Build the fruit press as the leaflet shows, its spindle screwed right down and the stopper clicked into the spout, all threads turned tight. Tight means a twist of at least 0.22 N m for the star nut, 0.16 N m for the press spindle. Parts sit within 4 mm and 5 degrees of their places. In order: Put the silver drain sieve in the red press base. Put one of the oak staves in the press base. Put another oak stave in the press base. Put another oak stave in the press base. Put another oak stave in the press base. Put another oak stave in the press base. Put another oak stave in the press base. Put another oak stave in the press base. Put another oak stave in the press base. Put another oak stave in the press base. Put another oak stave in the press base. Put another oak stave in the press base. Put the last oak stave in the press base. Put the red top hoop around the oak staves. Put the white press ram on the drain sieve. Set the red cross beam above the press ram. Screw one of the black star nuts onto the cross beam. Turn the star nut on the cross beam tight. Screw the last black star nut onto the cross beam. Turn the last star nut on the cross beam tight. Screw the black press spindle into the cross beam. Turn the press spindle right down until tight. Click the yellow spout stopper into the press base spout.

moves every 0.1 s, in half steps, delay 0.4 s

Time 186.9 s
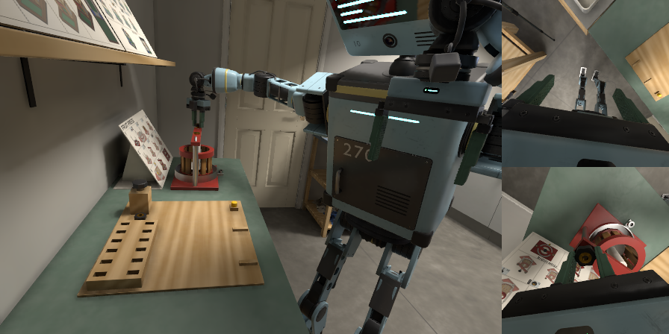C520 R442570571500600502584501446034e516514553 L565533345500600500431500572110e626510312

hold
hold
R499502499500498500514
hold
hold
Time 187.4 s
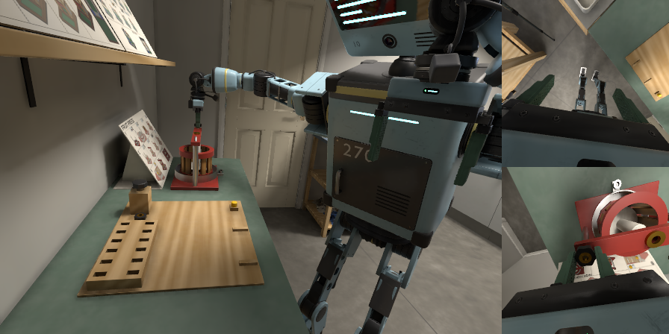C520 R442570571501600502516502401034e516513553 L564533345500600500431500572110e626511312

hold
R501498501500492500500
R501498501500452500500
R500500500500408500500
R500500500500388500500
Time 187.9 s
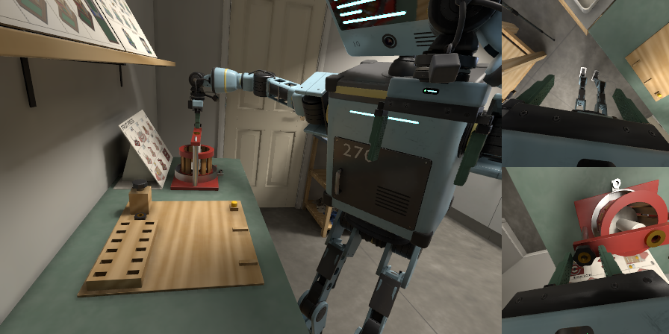C520 R441570571501600502516502401048e516513553 L564533345500600500431500572110e626511312

R500500500500386500500e500508503
R500500500500384500500
R500500500499384499500
R501500501500386500500
R500500500500386500500e501508501
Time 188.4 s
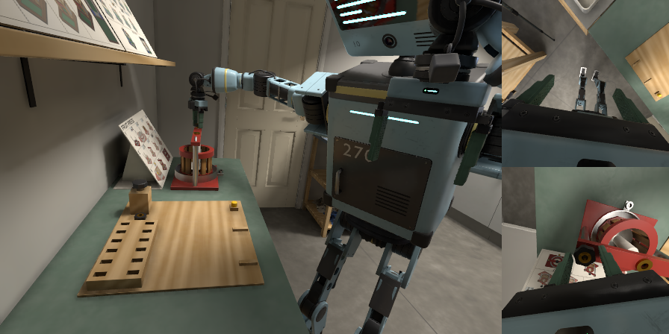C520 R441570571501600502567501426048e516513553 L564533345500600500431500572110e626511312

R500500500500384500500
R499500499500384500500
R499500501500384500500
R500500500500384500500
R500500500499386499500e500508500
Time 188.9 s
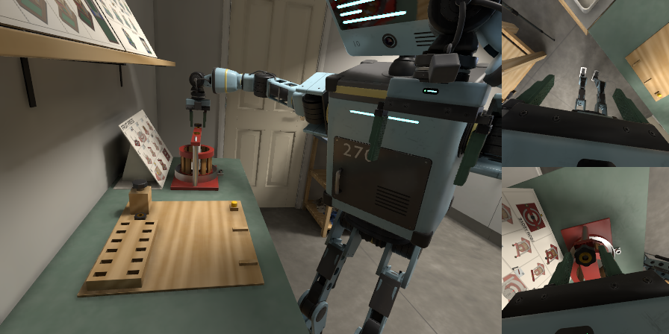C520 R442570571501600502597499524048e516514553 L564533345500600500431500572110e626511312

R500500500499386499500
R500500500500384500500
R500500500500384500500
R500500500500384500500e501504501
R500500500499384499500
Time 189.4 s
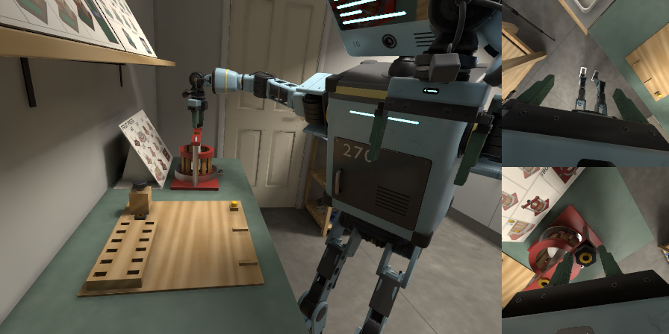C520 R442570571501600502533498594048e516515553 L564533345500600500431500572110e626511312

R500500500499386499500
R500500500500386500500e501506501
R500500500499384501500
R501500501500384500500
R501500501500386500500
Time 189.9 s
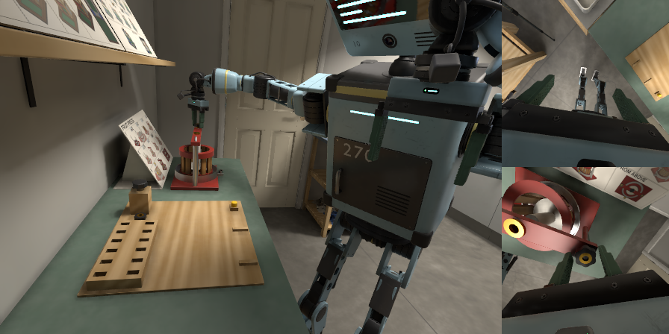C520 R441570571501600502424499565048e516516553 L564533345500600500431500572110e626510312

R500500500499392499500
R500500500499432499500
R499500499500476500500
hold
hold
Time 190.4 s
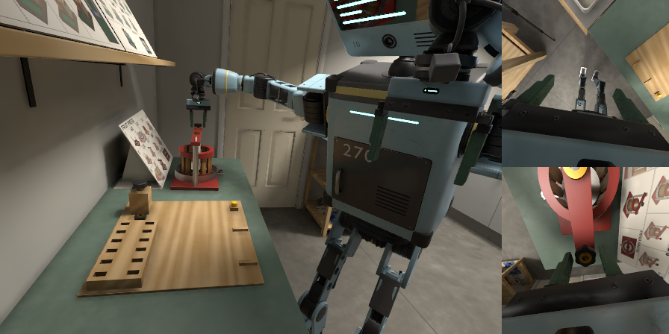C520 R442570571500600502407501463048e517516554 L564533345500600500431500572110e626511312

hold
hold
R500500500500500500460
R500500500500500500460
R500500500500500500460
R500500500500500500467
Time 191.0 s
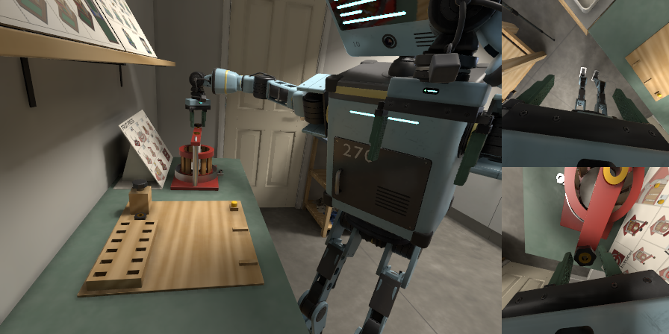C520 R441570571501600502423501437048e516516553 L564533345500600500431500572110e626511312

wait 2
R500500500500526500500e499508501
R500500500500574500500
R499500499500606500500
R500500500500614500500
R500500500500614500500e500502500
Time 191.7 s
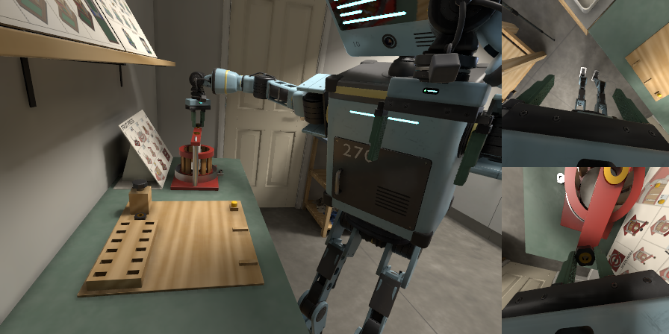C520 R442570571501600502423502437032e516516553 L564533345500600500431500572110e626511312

R500500500500614500500
R499500499501616499500
R499500499501616499500
R499502499501616499500e499500499
R500502500501616499500
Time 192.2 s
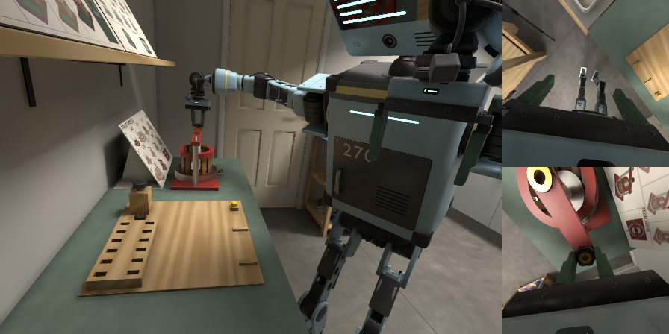C520 R442570571501600501402500522032e516516553 L564533345500600500431500572110e626511312

R500502500501614499500
R499502499501614499500e499502499
R499502499501616499500
R499502499501616499500
R499502499501616499500
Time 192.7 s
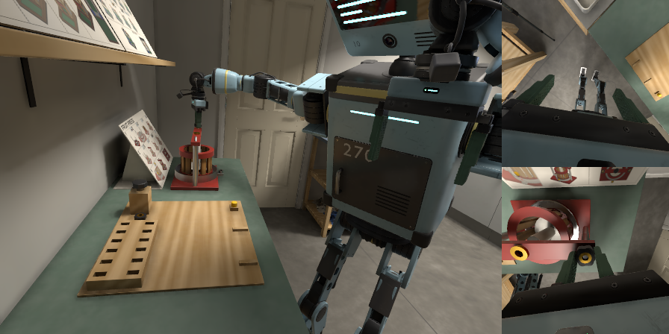C520 R442570571501600501475499597032e516515553 L564533345500600500431500572110e626510312

R499502499501616499500e499500499
R499502499501614499500
R499502499501614499500
R499502499501616499500e497498497
R499502499501616499500
